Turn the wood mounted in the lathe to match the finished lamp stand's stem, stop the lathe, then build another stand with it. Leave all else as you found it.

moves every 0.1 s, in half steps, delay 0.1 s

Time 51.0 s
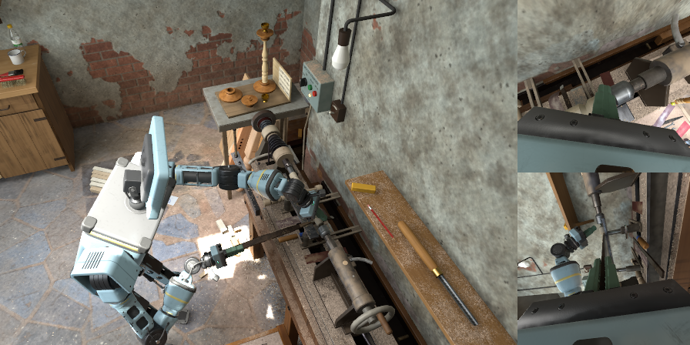C546 R483862487594490532509600503007e393899410 L570844509564576491470514406000e468821549

hold
R504500501
hold
R503500503500500498500
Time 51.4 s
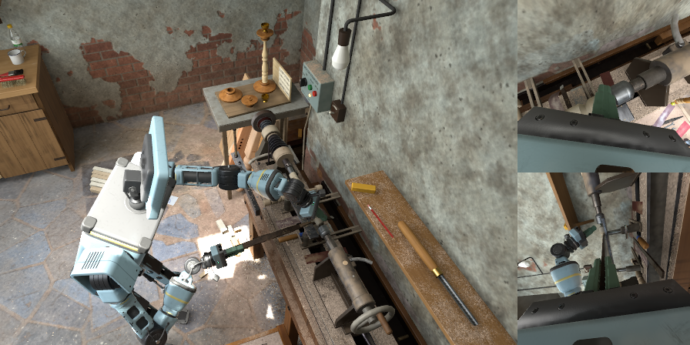C546 R483862487594490532509600503007e393899410 L570844509564576491470514406000e468821549

R503500503
hold
R504500501500500498500
hold
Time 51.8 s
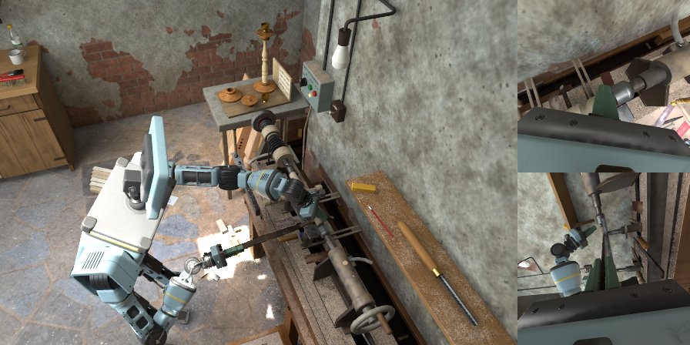C546 R483862487594490532509599503007e393899411 L569844509564576491470514406000e468821549

hold
hold
R504500501
R504500501500500498500
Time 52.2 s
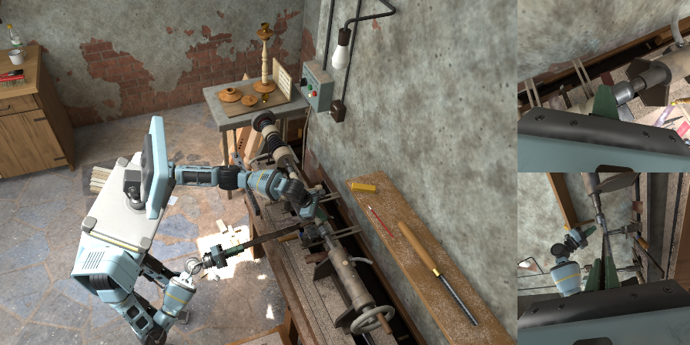C546 R484863487594489532510599504007e393900411 L570844509564576491470514406000e468821549

hold
hold
hold
R504500501500500498500
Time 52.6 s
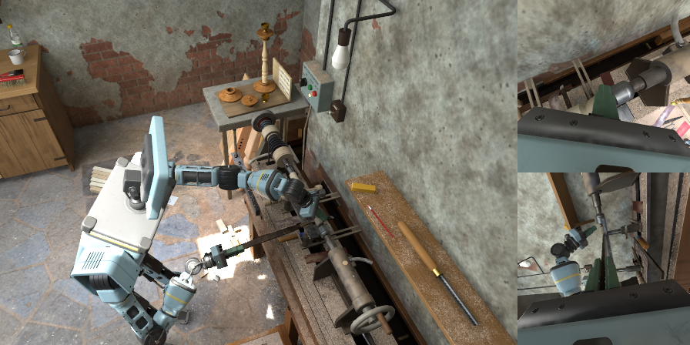C546 R484863487594489532510599504007e393900411 L570844509564576491470514406000e468821549

hold
hold
R503498503
R503500503
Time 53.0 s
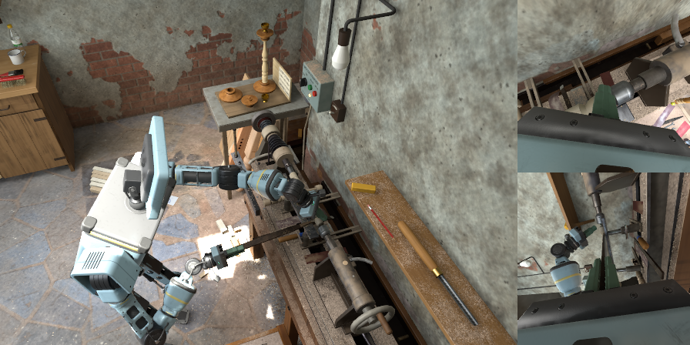C546 R484863487594489532511599504007e393900411 L570844509564576491470514406000e468821549

R504500501500500498500
R504500501
hold
hold
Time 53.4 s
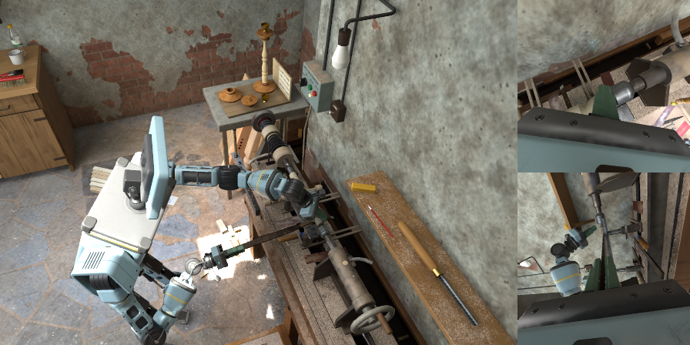C546 R484863487594489532511599504007e392900411 L570844509564576491470514406000e468821549

R503500503500500498500
hold
hold
hold
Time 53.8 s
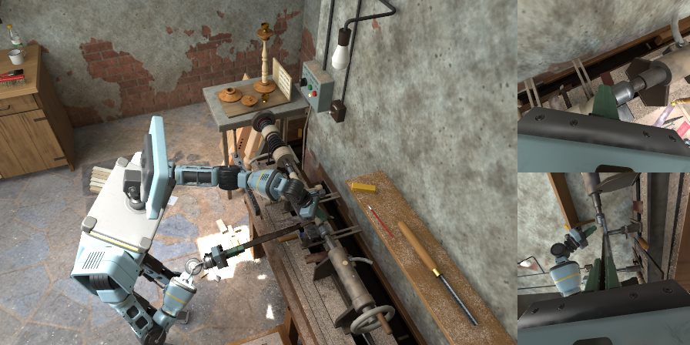C546 R484864488594488532511599504007e392900411 L570844509564576491470514406000e468821549

hold
R502500500
hold
hold
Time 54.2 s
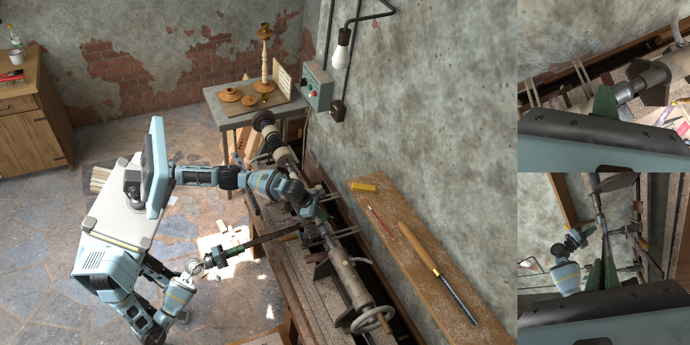C546 R484864488594488532511599504007e392900411 L570844509564576491470514406000e469821549

R504500501500500498500
hold
R504500501500500498500
hold
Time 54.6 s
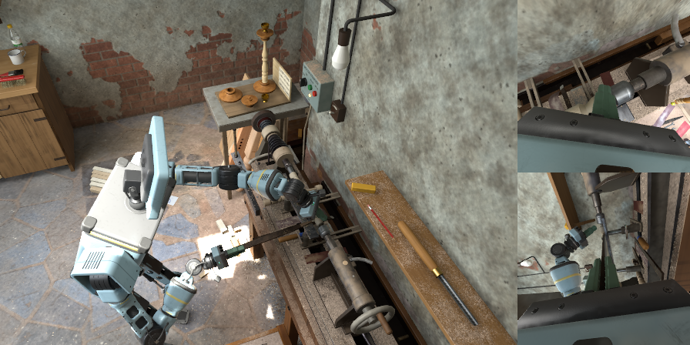C546 R484864488594488532512599504007e392900411 L570844509564576491470514406000e468821549

R504500501
hold
R504500501500500498500
hold
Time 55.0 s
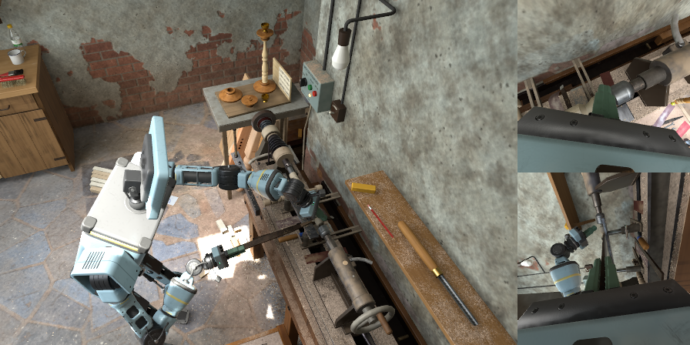C546 R484864488594487532512599504007e392900412 L570844509564576491470514406000e468821549

hold
R502500502
hold
R502500500500500498500
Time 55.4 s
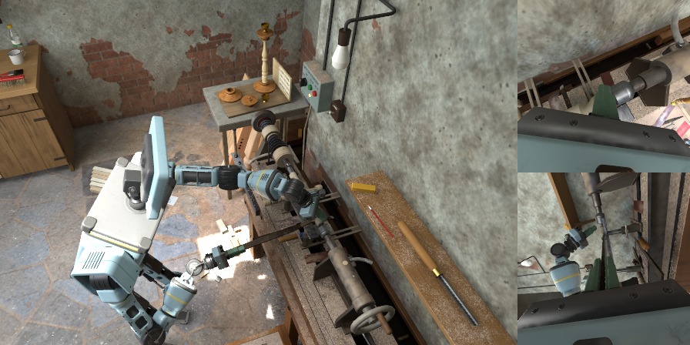C546 R485864488594487532512599504007e391900412 L570844509564576491470514406000e468821549

R504500501
hold
hold
R504500501500500498500
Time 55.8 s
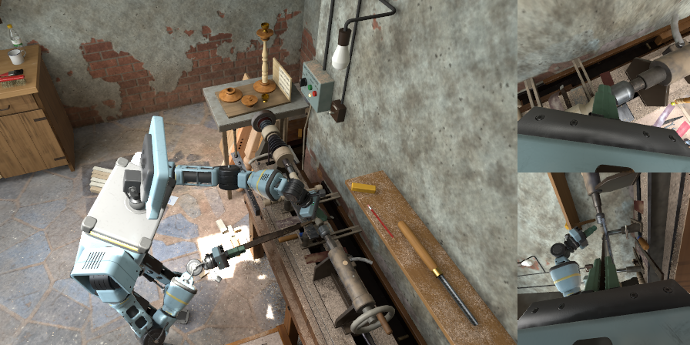C546 R485864488594487532512599504007e391900412 L570844509564576491470514406000e468821549

hold
hold
hold
hold
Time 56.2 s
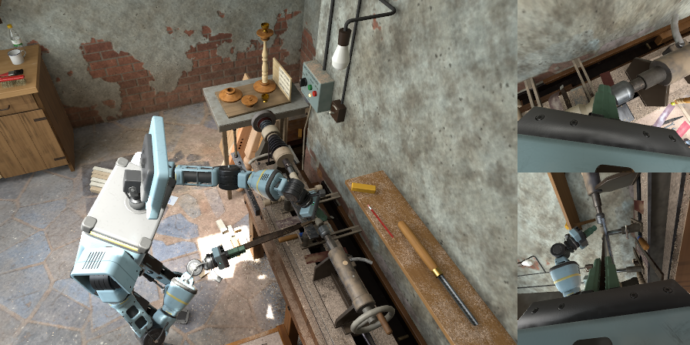C546 R485864488594487532513599505007e391901412 L570844509564576491470514406000e468821549

R502500500
R502502500
hold
R502500500500500498500
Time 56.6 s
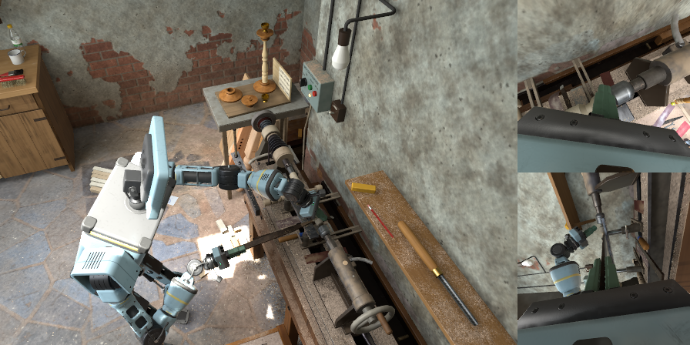C546 R485865488594486532513599505007e391901412 L570844509564576491470514406000e468821549

R502500500
hold
hold
R502500502
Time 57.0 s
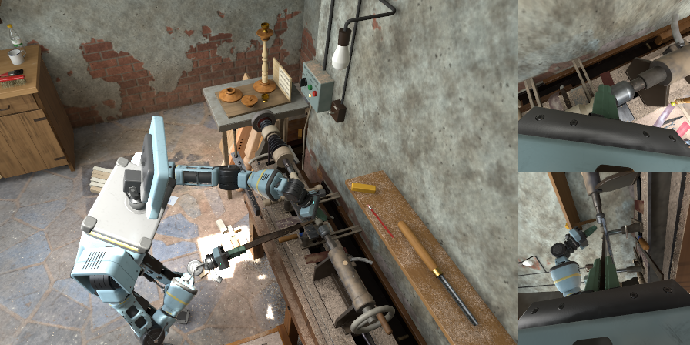C546 R485865488594486532513599505007e391901413 L570844509564576491470514406000e468821549

hold
R502500500500500498500
Re508494494
hold
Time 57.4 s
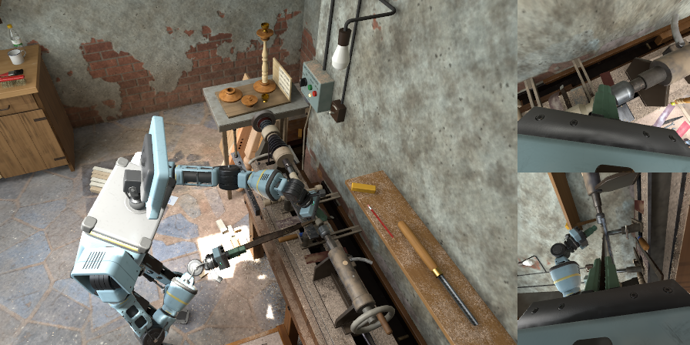C546 R485865488594485532514599505007e391901412 L570844509564576491470514406000e468821549

hold
hold
hold
hold
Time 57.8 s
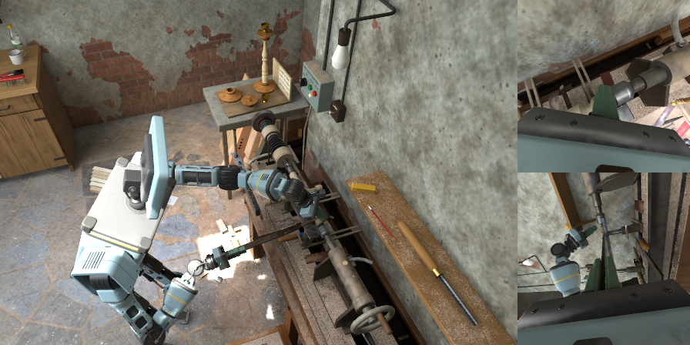C546 R485865488594485532514599505007e391900412 L570844509564576491470514406000e468821549

R502500500
R502500500500500498500
R502500502
R502500502
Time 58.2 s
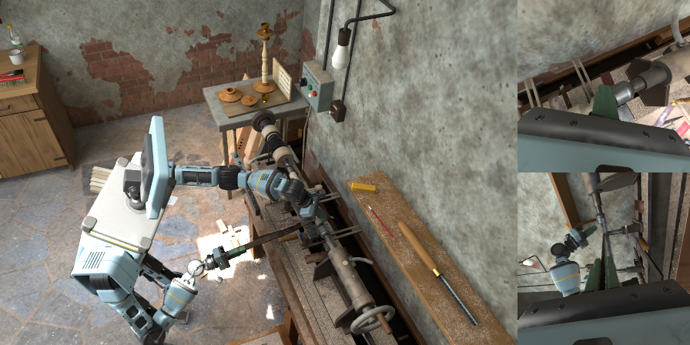C546 R485866488594485532514599505007e391900412 L570844509564576491470514406000e468821549

R502500500500500498500
hold
hold
R502500500
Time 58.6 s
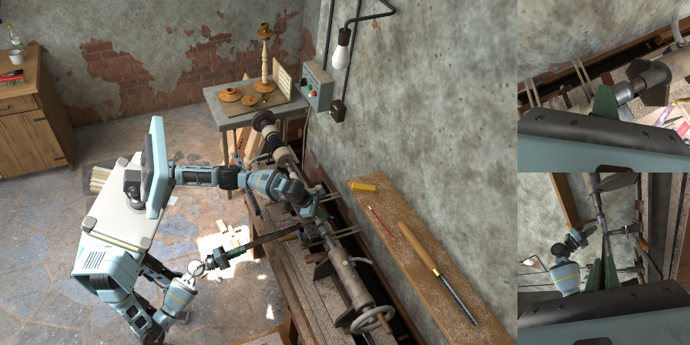C546 R486866488594485532515599505007e391901412 L570844509564576491470514406000e468821549

hold
R498496500
R487482495499500504500
R474470490498500510500
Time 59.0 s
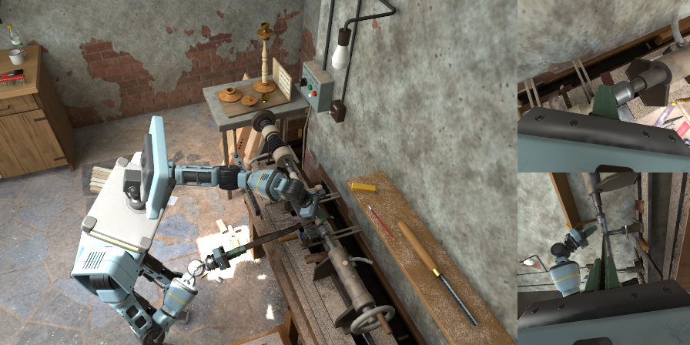C546 R485865488594485532514599505007e391900411 L570844509564576491470514406000e468821549

R478474489499500504500
R490488490501500496500
R501490488
R502492490
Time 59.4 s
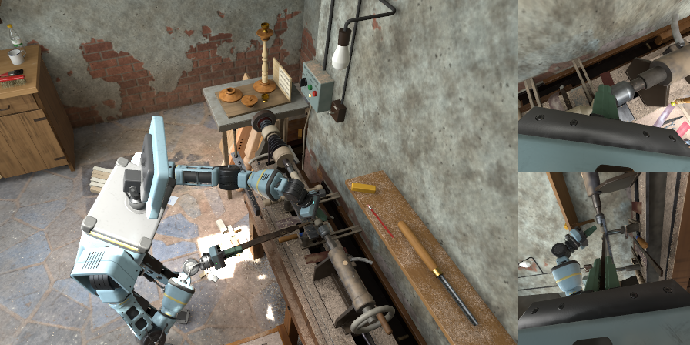C546 R482862485594490532509600503007e392899408 L570844509564576491470514406000e468821549

R503494495501500496500
R504496499500500498500
R506498501500500498500
R507500504
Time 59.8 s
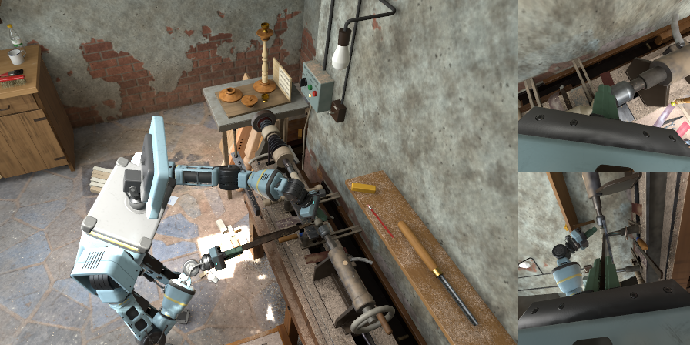C546 R483862485594491532508600503007e393898407 L570844509564576491470514406000e468821549

hold
R504498501
R502498500500500500500
hold
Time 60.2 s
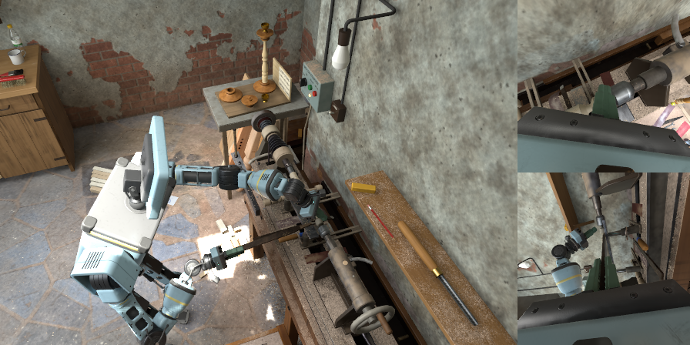C546 R484862485594491532509600503007e394898408 L570844509564576491470514406000e468821549

hold
hold
hold
R502500500
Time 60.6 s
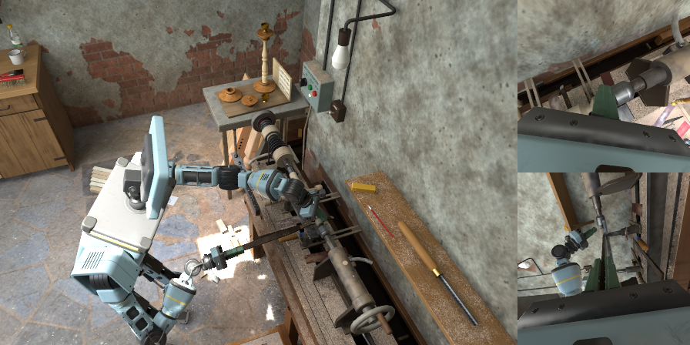C546 R484862485594491532509600503007e393898408 L570844509564576491470514406000e468821549

R502502500500500498500
hold
hold
R496498499
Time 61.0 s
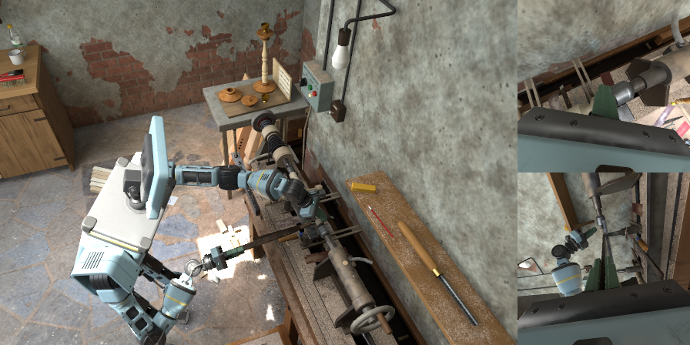C546 R484862485594490532509600503007e393899408 L570844509564576491470514406000e468821549

R493496496500500498500
R494494492503500497500
R496492489
R499492485501500494500
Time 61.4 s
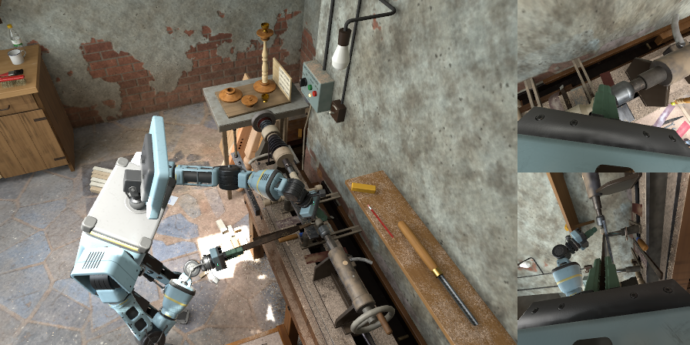C546 R483862484594491532509600503007e392898407 L570844509564576491470514406000e468821549

R503494488
R505496495501500496500
R504498499500502500500
R506496501e513494497
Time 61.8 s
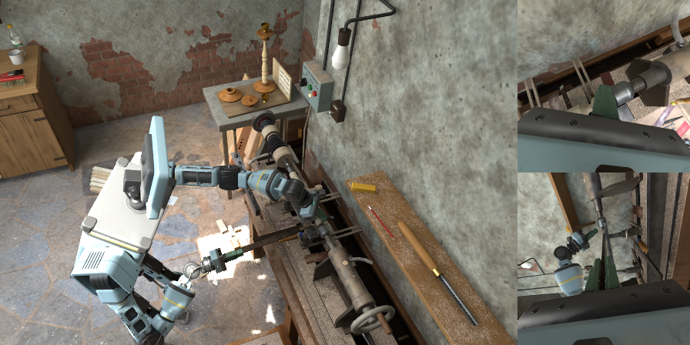C546 R483862482594491532509600503007e392898405 L570844509564576491470514406000e468821549

R506498501502500498500e511496498
R506500501e504500501
Re499502504
hold
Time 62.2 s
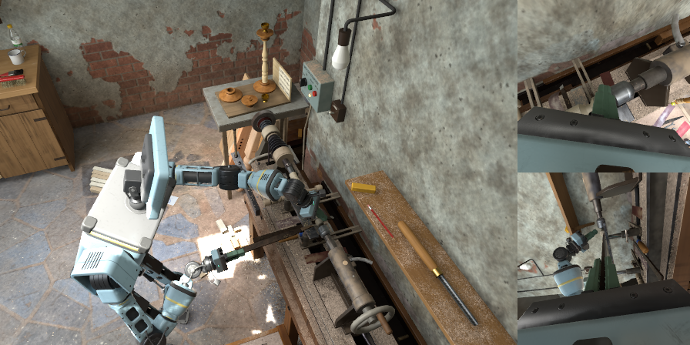C546 R484862482594491532509600503007e394897405 L570844509564576491470514406000e468821549

R502498500
hold
hold
hold
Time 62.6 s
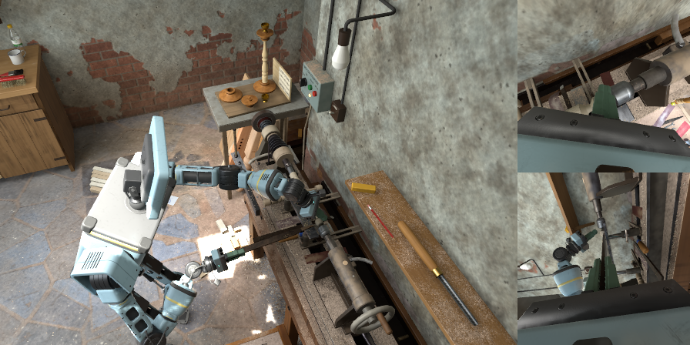C546 R485862482594491532509600503007e394897405 L570844509564576491470514406000e468821549

hold
hold
hold
hold
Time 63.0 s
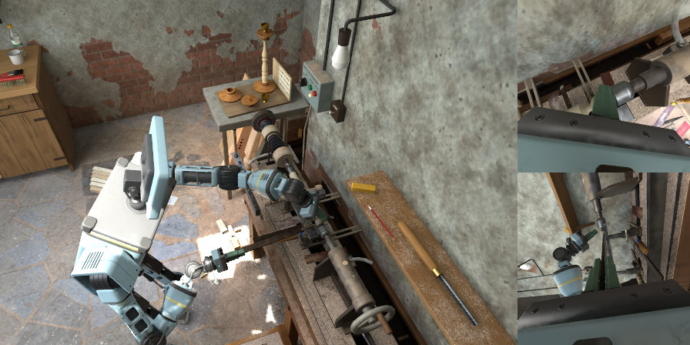C546 R485862482594491532509600503007e394897405 L570844509564576491470514406000e469821549

hold
R502500500500500498500
hold
hold
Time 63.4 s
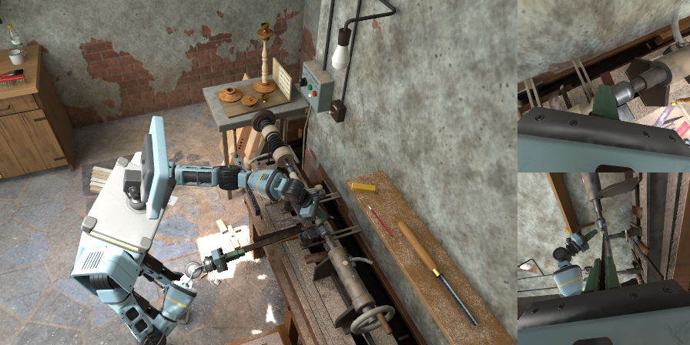C546 R485862482594490532509600503007e394897405 L570844509564576491470514406000e468821549

hold
R496498499
R490496500500500498500
R486494507501500496500
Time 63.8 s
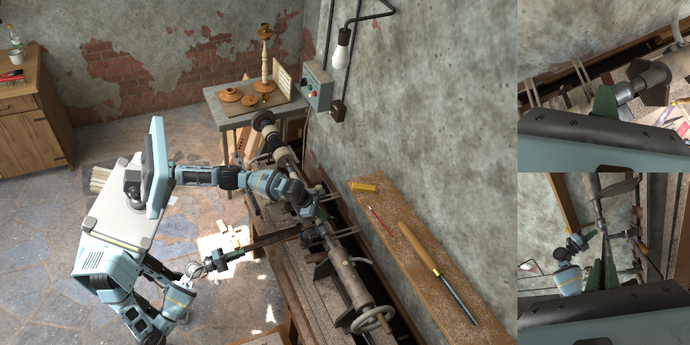C546 R484862482594490532509600503007e393898405 L570844509564576491470514406000e469821549

R485490519501500494500
R485492531
R485494538
R488496534
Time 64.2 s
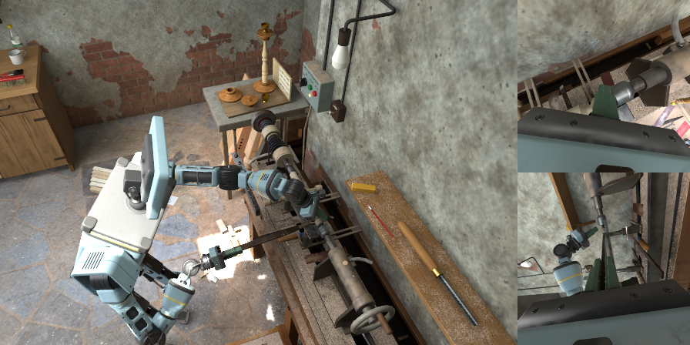C546 R481862487594490531510599503007e392900411 L570844509564576491470514406000e468821549

R492494525
R497496514502498498500
R503498507
R506496501500500498500
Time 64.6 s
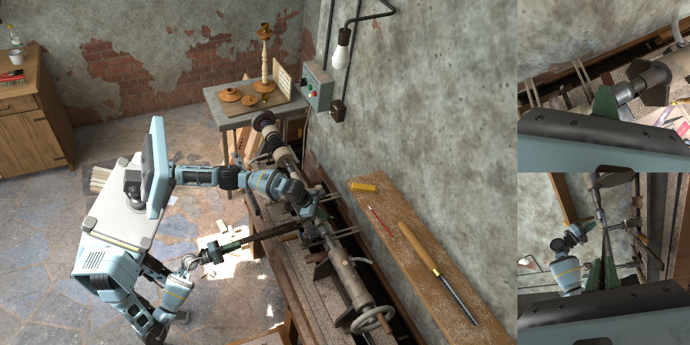C546 R480862492594491532508600503007e393901414 L570844509564576491470514406000e468821549

R506498501
R506498501
R506500501
R504500501
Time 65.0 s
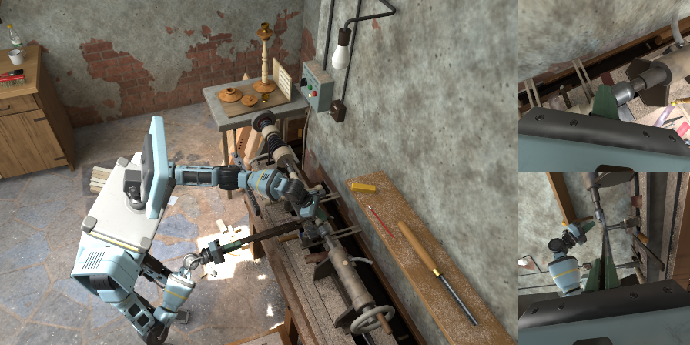C546 R481862492594491532509600503007e393900415 L570844509564576491470514406000e468821549

hold
R504500501
hold
R504500501500500498500
